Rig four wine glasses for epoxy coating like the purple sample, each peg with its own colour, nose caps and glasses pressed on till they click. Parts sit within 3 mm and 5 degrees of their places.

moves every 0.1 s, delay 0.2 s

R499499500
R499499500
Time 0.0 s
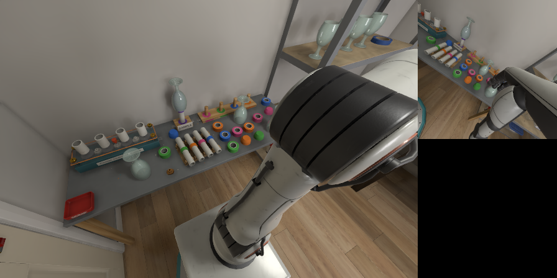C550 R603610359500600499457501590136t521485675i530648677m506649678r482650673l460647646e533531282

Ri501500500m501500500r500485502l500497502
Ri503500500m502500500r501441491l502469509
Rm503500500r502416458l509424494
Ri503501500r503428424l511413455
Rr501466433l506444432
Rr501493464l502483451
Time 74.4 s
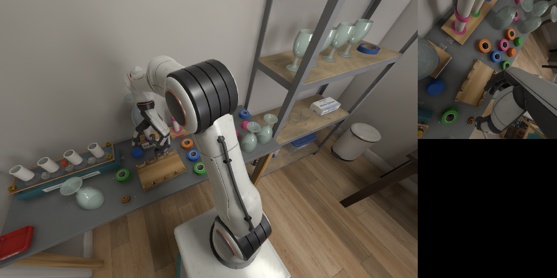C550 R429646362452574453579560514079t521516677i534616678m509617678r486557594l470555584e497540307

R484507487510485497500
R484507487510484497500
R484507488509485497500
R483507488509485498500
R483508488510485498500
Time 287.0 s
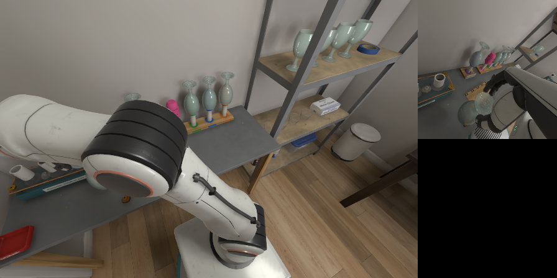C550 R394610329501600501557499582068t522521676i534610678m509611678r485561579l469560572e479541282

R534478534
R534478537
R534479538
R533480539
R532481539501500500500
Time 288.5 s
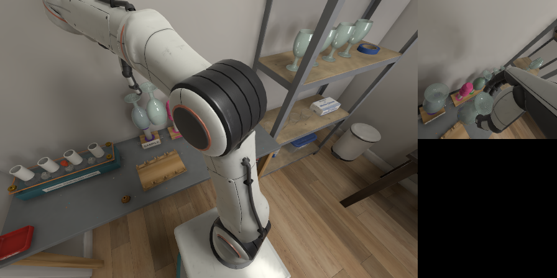C550 R444583393501600500557499582068t522521676i534610678m509611678r485561579l469560572e503534292

R515492546
R511495542
R506497537
R501499530
R498500523
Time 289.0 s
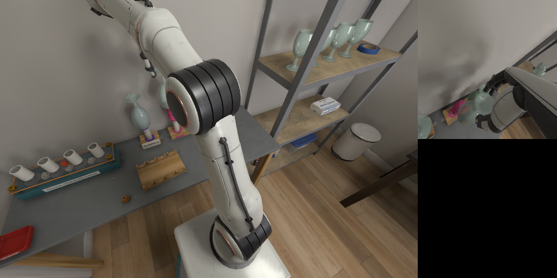C550 R452579418501600500557499582068t522521676i534610678m509611678r485561579l469560572e498539306

R497501515
R497500508
hold
hold
hold
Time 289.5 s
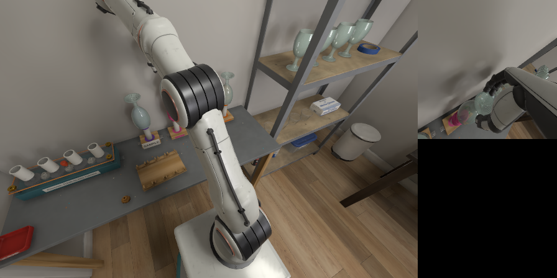C550 R451580427501600501557498582068t522521676i534610678m509611678r485561579l469560572e493545316

hold
hold
hold
Rt502525496
hold
hold
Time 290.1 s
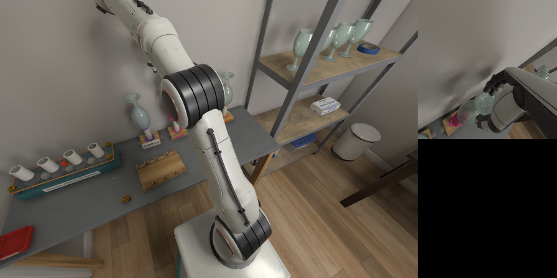C550 R451580427501600501558498582068t522521676i534610678m509611678r485561579l469560572e493545316

R501504499
R501510498499500501500
R501515498
R502518499499500500500
R502522499
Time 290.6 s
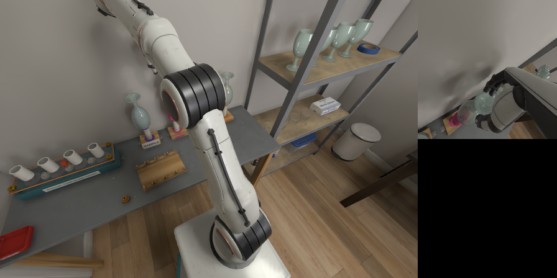C550 R450583427501600501557499582068t522521677i534610678m509611678r485561579l469560572e493545315

R501524499
R501524499
R501525499
R502525499
R502523499
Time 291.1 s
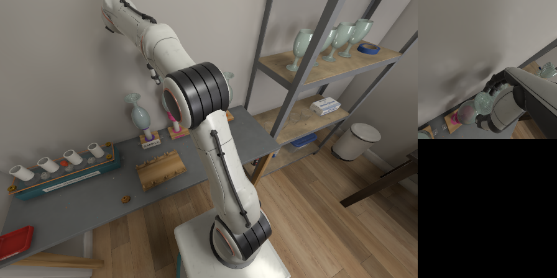C550 R450596427501600500557500582068t522521677i534610678m509611678r485561579l469560572e495543314

R501518499
R501513499
R501508499
R501505499
R501502499
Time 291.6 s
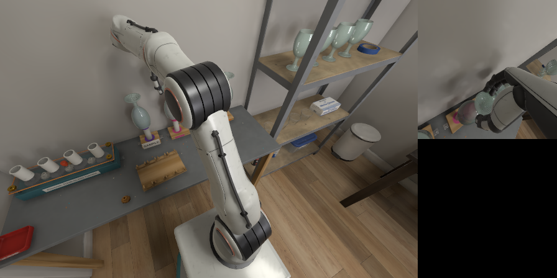C550 R451608427501600500557500582068t522521677i534610678m509611678r485561579l469560572e495543313

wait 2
Rt501519498i499490499m500491499
Rt500506500i499497500m500497500
Rt500499500i500501500m500501500
Rt500499500i500501500m500501500
Rt500499500i500502500m500502500
R501498500t500498500i500502500m500502500
R501493499t500495500i500507500m500506500r500499502l500499502
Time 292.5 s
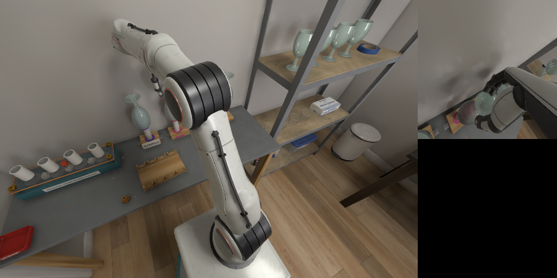C550 R450609427501600500557500582072t522519677i534611678m509612678r485561579l469560572e495543313

R501489499501500500500i500506500m500505500l500500504
R500486499t500498500r500497508l500498505
R500487499501500501500t500505500i500496500m500496500r500497513l502496511
R500493499t500511500i500490500m500490500
R501498499501500500500t500512500i500488500m500488500
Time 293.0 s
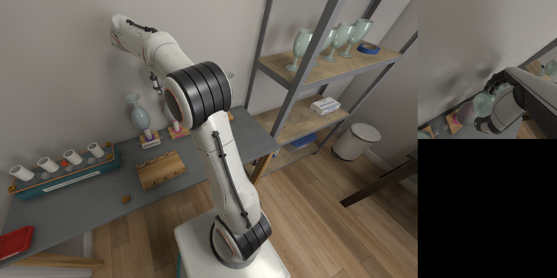C550 R450606427501600501557499582082t522514677i534618678m509618678r485559583l468559576e495543313

Rt500511500i500488500m500488500
R501500499t500510500i500489500m500489500
R501500499t499509500i500495500m500495500
Rt499503500i500496500m500496500
R501500499t500503500m500498500
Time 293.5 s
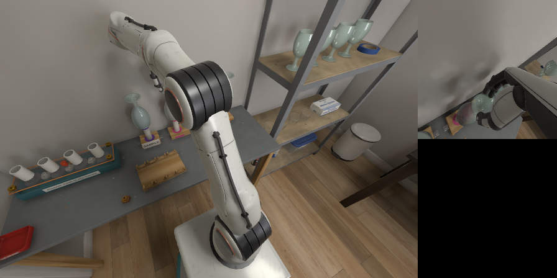C550 R450604427501600502557498582052t522529677i534602678m509602678r486557594l470555585e496542312

R501501499t500504499i499496499m500496499r500500499l500500499
Rt500502500i500499500m500499500r501500500
hold
Rl501500500
R501500499
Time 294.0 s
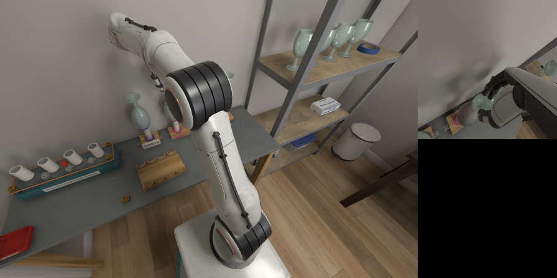C550 R450605427501600502557498582040t521536677i534597678m509597678r486557594l469555584e496542312

R501504499r499500500
R501507499
R501509500
R502513500
R502517500
R501522500t500501500
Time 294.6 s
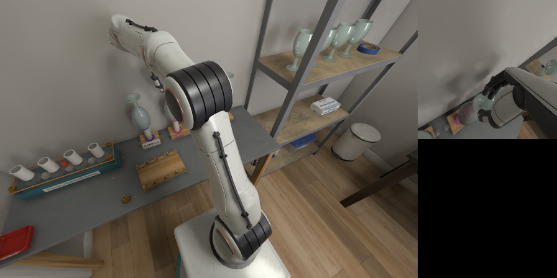C550 R450606427500600502557499582041t521535677i534597678m509597678r486557594l470555584e496542312

R501525500
R501528500
Rm500501501
R501528499499501497500t500503500i499498500m500499500
R501523500t501508499i499496500m500497500r500501497l500501497
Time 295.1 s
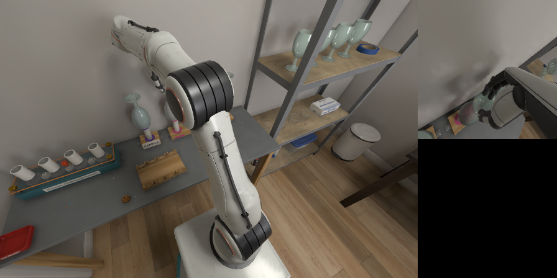C550 R449606428498600502557499582041t521535676i534597678m509597677r486557594l470555584e496542313

R501518500t501513498i499493499m500495499r500500496l501500496
R501510500t501513498m500495499r500500496l501501496
R501503500i500495499m500497499r500500497
R502497501t500496501i500506501m500506501r500501499l501500500
R502492500t499478503i501520502m500519502r500500503l500500502
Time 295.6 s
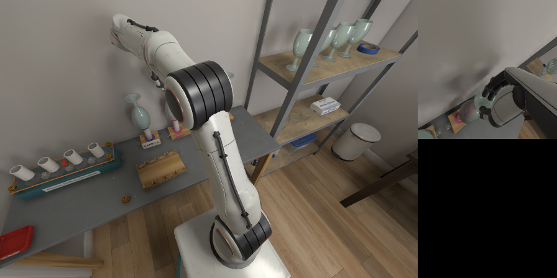C550 R450606427499600501557500582025t522545674i533591677m509592676r486557590l470556580e496542313

R501493498t499468502i500527501m500526501r500500503
Rt499473501i500522500m500521501r500500503l500500503
R500500499i500511499m500511500r500500502
R501501499r500500502l500500502
R501501499l500499501
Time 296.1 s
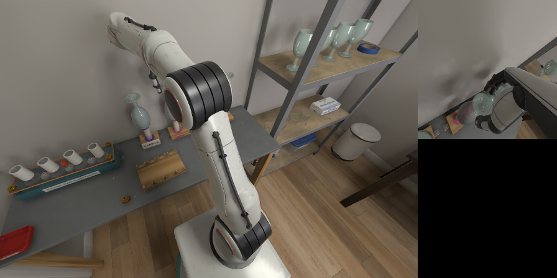C550 R450605427501600501558498582081t521516677i533618678m509618678r486557592l470556583e496542312

R501501499
R501501499
R501502499
hold
R501501499
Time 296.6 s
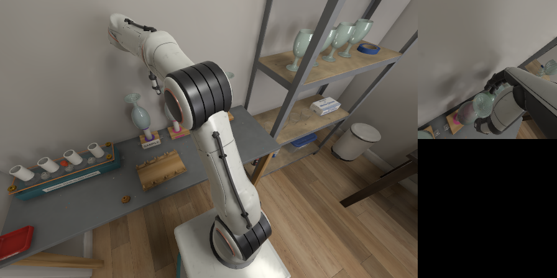C550 R450606427501600502558498582086t521513677i534620678m509620678r486557594l469555584e495542312

R501501499
R501501500
R501503500
R501506499
R501507499
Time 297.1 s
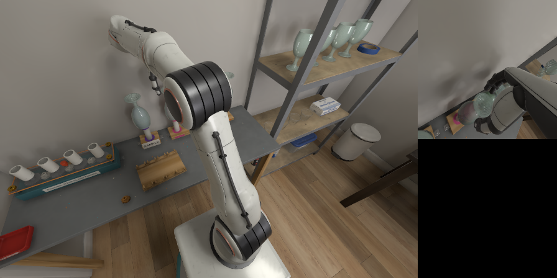C550 R450607427501600502558498582086t521513677i534620678m509620678r486557594l469555584e495542312

R501505499t500503500i500497500m500497500
R502504499t500505500i500495500m500495500
Ri500495500m500495500
Rt500505500i500495500m500495500
Rt500504500i500495500m500495500
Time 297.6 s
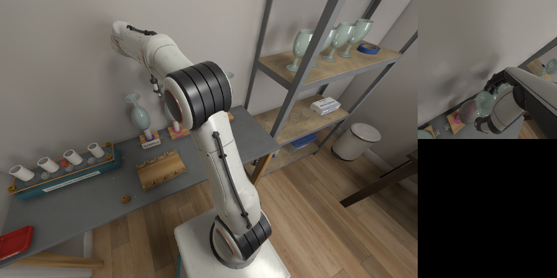C550 R450610427501600501558498582079t521516677i534616678m509616678r486557594l469555584e495542312

Rt500504500i500495500m500495500
Rt500504500i500495500m500499500
Rt500501500i500499500m500499500
Rt501509499i500497500m500495499r500501498l501501499
Rt501519498i499492499m500490498r500500496l501501496
Rt502525497i499489499m500488497r500500496
R501495500r500500496l501501496
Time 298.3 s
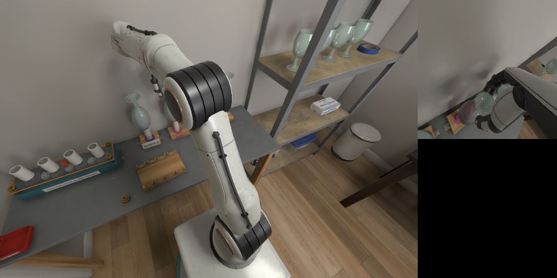C550 R450610427501600502558498582070t521520677i534611678m509612678r486557593l470556584e496542312

R501492500t502525496i499486498m500486497r500500496l501501496
R501489499t501524496r500500496
R501488499r500501496l500501497
R501490499i498487498r500501496l500501497
hold
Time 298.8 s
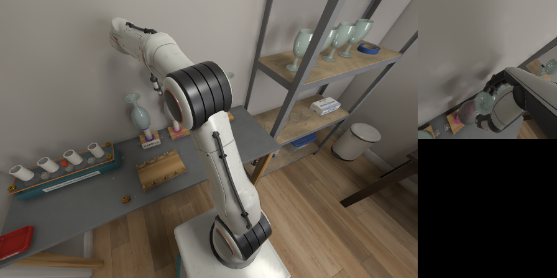C550 R450607427501600501558498582068t521521677i534610678m509611678r486557586l470557577e496542312

Rr499501496l500501497
hold
hold
R501500499r500502498l500501499
R501502499
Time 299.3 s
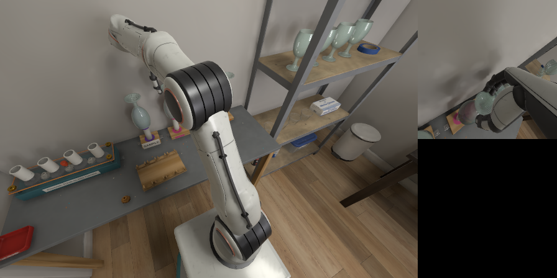C550 R450606427501600501558498582068t521521677i534610678m509611678r486558581l469559573e496542312

R501504500
R501506500t501519498i499490499m500490498
R501505499t500506500i500497500m500497500
R501503499t500499500i500501500m500501500r500499500
R501500499t500499500i500501500m500501500
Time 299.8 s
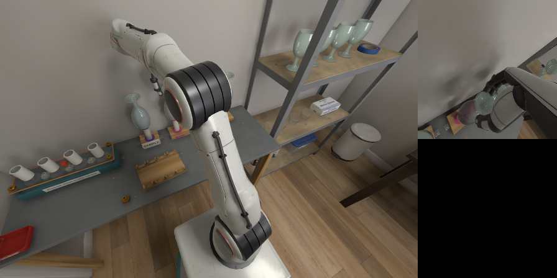C550 R450609427501600501558498582068t521521677i534610678m509611678r486560580l469560573e495542312

Rt500499500i500502500m500502500
Rt500498500i500502500m500502500
R501499499t500495500i500506500m500506500r500500502l500499502
R501493499i500506500r500499506l501498505
R502486499r500499505l501497507
R503478497t500499500r500499509l500499504
R504473493l501497505
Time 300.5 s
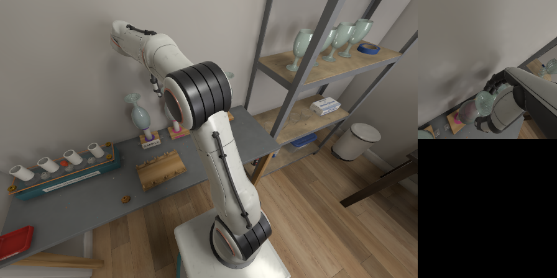C550 R450609427501600502558498582081t521515677i534617678m509618679r486559582l469559575e495542312

R509472481r500499506l501498504
R515476469l501498504
R519480460t500501500r500500502
R522484455l500501502
R523488453
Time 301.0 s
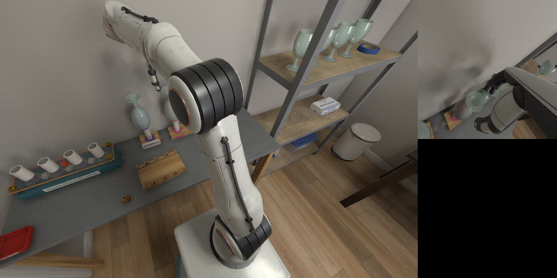C550 R453596419500600502558498582083t521514677i534618678m509619679r486557592l470555583e500538305

R523492454
R520498459
R517502466r500500501
R512505477
R507507486
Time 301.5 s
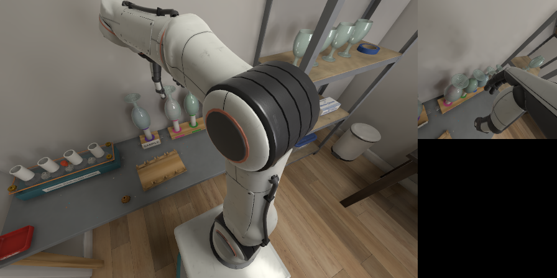C550 R464591395500600503557498582083t521514677i534618678m509619679r486557593l470556584e515530284

R503506493
hold
hold
hold
hold
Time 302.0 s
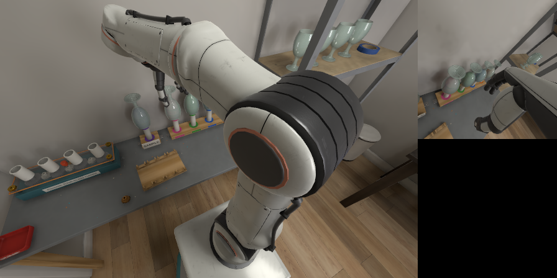C550 R467593388500600502558498582083t521514677i534618678m509619679r486557594l470556585e520530279

hold
hold
hold
hold
hold
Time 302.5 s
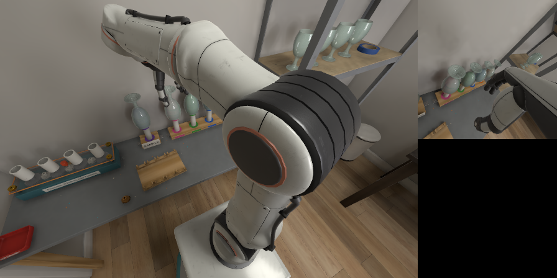C550 R468593388501600502558498582083t521514677i534618678m509619679r486557594l470556585e519530279

hold
hold
hold
hold
hold
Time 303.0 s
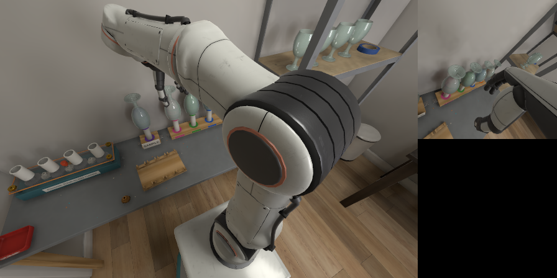C550 R468593388501600502558498582083t521514677i534618678m509619679r486557594l470556585e519530279

done
